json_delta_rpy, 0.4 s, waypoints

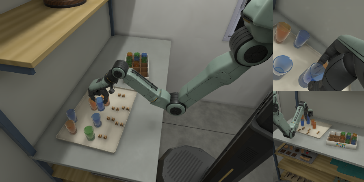R 590 355 127, 2 2 -100, 86 51 3, 25, tips 20 25 149, 20 85 150, 8 53 81, -13 49 72. Base. Camera -2 673 817, 50 -52 -69, -72 -70 1

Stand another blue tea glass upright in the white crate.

{"arm": {"position": {"x": 16.2, "y": -74.7, "z": 45.7}, "rotation": {"roll": -0.5, "pitch": 0.3, "yaw": -6.2}, "grip": 0.09, "thumb": {"thumb_x": 0.9, "thumb_y": 13.4, "thumb_z": -2.1}, "index": {"index_x": 1.8, "index_y": -13.1, "index_z": -2.4}, "middle": {"middle_x": 0.0, "middle_y": 1.1, "middle_z": -5.4}, "ring": {"ring_x": 0.0, "ring_y": 1.8, "ring_z": -4.4}}, "base": {"forward": -0.1, "left": 0.0, "turn_left": 0.0}}
